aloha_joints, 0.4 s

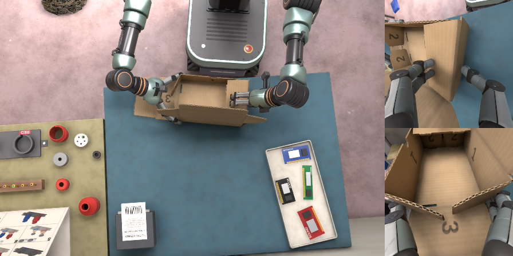R joints 31 15 55 65 -91 -5, 585 -184 882, 6 80 -60, 100 -8 0, 126, tips 0 -84 139, 12 81 141, -12 79 143. L joints 39 -13 64 18 -102 -79, 595 23 930, -4 -46 -89, 1 89 -46, 51, tips 0 32 145, 12 -35 146, -12 -35 147. Torso joints 767. Base. Camera 877 -123 2161, -15 -1 -99, -7 100 0
[0.682, -0.219, 1.123, 0.321, -1.779, -1.378, 0.40, 0.000, 0.032, 0.145, 0.012, -0.035, 0.146, -0.012, -0.035, 0.147, 0.549, 0.255, 0.966, 1.140, -1.596, -0.079, 1.00, 0.000, -0.084, 0.139, 0.012, 0.081, 0.141, -0.012, 0.079, 0.143, 0.767, 0.000, 0.000, 0.000]

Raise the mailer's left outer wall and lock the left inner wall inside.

[0.692, -0.232, 1.065, 0.247, -1.740, -1.395, 0.35, 0.000, 0.025, 0.145, 0.012, -0.035, 0.146, -0.012, -0.036, 0.146, 0.552, 0.254, 0.964, 1.137, -1.598, -0.076, 1.00, 0.000, -0.070, 0.145, 0.012, 0.071, 0.145, -0.012, 0.065, 0.148, 0.766, 0.000, 0.000, 0.000]
